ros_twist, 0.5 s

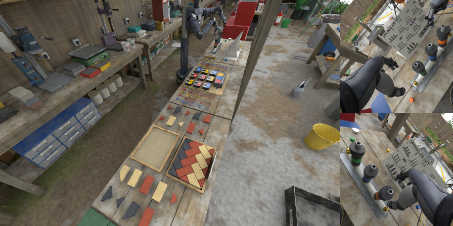R 439 -112 226, 0 -1 -100, 90 43 0, 65, tips 15 7 124, 23 87 126, 6 86 125, -10 41 66, -21 40 59. L 425 186 278, -1 0 -100, -92 40 0, 64, tips 15 -7 124, 24 -86 125, 6 -87 125, -10 -40 66, -21 -39 59. Base. Camera 864 -2421 959, -34 60 -72, 89 45 -5

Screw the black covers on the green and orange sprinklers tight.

right_twist: {linear: {x: -0.001, y: 0.000, z: 0.003}, angular: {x: 0.00, y: -0.01, z: 0.72}}
right_gripper: {position: 0.065}
right_thumb: {thumb_x: 0.000, thumb_y: 0.000, thumb_z: 0.000}
right_index: {index_x: 0.000, index_y: 0.000, index_z: 0.000}
right_middle: {middle_x: 0.000, middle_y: 0.000, middle_z: 0.000}
right_ring: {ring_x: 0.000, ring_y: 0.000, ring_z: 0.000}
right_little: {little_x: -0.001, little_y: -0.002, little_z: 0.002}
left_twist: {linear: {x: 0.026, y: -0.137, z: -0.105}, angular: {x: 0.01, y: -0.01, z: 0.19}}
left_gripper: {position: 0.064}
left_thumb: {thumb_x: 0.000, thumb_y: 0.000, thumb_z: 0.000}
left_index: {index_x: 0.000, index_y: 0.000, index_z: 0.000}
left_middle: {middle_x: 0.000, middle_y: 0.000, middle_z: 0.000}
left_ring: {ring_x: 0.000, ring_y: 0.000, ring_z: 0.000}
left_little: {little_x: 0.000, little_y: 0.000, little_z: 0.000}
cmd_vel: {linear: {x: 0.000, y: 0.000}, angular: {z: 0.000}}
